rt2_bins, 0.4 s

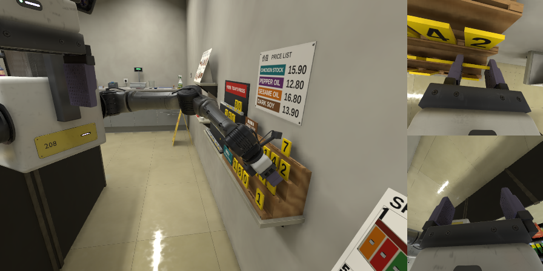R 518 -294 421, 0 0 -100, 0 -100 0, 94. L 759 183 135, 57 36 -74, 53 -85 0, 45. Base. Camera 757 -416 454, -35 88 -31, 93 38 2

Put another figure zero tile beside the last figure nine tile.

0 128 128 128 128 128 128 0 128 128 131 128 128 128 159 128 128 128
